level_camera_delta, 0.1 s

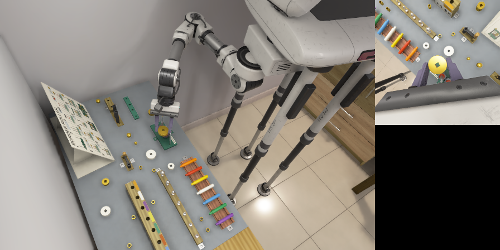R -15 896 625, -4 90 -42, -100 0 8, 44. Base. Camera 1056, 8 81 59, 100 -10 0

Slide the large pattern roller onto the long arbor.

R494485552500482500490 B500500500
